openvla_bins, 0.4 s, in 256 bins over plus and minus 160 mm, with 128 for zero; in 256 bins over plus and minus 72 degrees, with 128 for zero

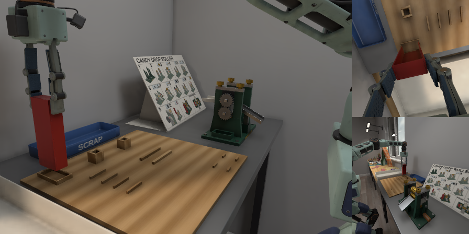R -274 -34 526, -5 96 28, 87 18 -46, 58. Base. Camera 312, 3 -96 -28

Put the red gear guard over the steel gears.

139 115 132 128 128 128 86 128 128 128
